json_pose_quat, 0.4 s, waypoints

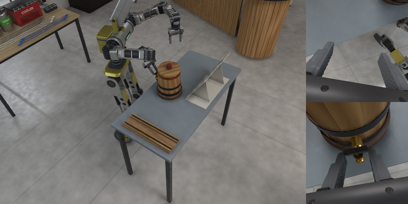R 330 -37 137, 59 -28 -76, -42 -91 1, 37. L 460 141 341, 0 0 -100, -83 -56 0, 75. Base. Camera 853 -1574 1499, -24 64 -73, 96 29 -6
{"right": {"position": [0.330, -0.037, 0.137], "rotation": [0.079, 0.917, -0.199, 0.336], "gripper": 0.037}, "left": {"position": [0.460, 0.141, 0.341], "rotation": [0.000, 0.882, -0.471, 0.001], "gripper": 0.075}, "base": [0.000, 0.000, 0.000]}

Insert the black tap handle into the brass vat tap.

{"right": {"position": [0.330, -0.036, 0.130], "rotation": [0.078, 0.917, -0.199, 0.336], "gripper": 0.000}}
